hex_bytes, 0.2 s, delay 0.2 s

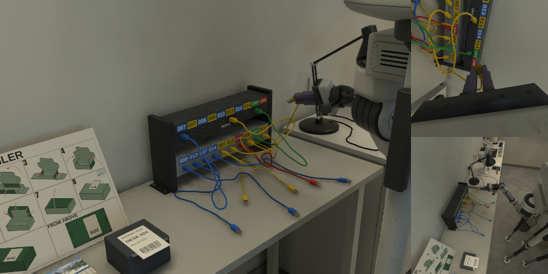R 288 434 1369, -76 21 61, -39 -90 -19, 12. Camera 1457, -1 38 93, 100 3 0

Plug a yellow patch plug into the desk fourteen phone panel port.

84B7FF8477986E492DFFF
